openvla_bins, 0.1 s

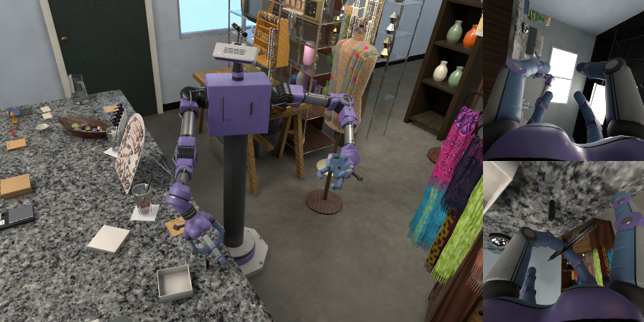R -110 358 1437, 49 81 33, 80 -57 19, 7, tips 0 -13 162, 118 0 177, 0 13 162, -117 0 177. L 413 66 1625, -56 31 -77, 79 -10 -61, 76, tips 0 47 179, 48 0 179, 0 -48 179, -48 0 179. Camera 1209, 3 -82 -57

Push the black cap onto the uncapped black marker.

128 128 127 128 128 128 0 128 128 128 128 128 128 128 128 128 128 128 128 128 129 128 127 125 130 99 128 128 128 128 128 128 128 128 128 128 128 128
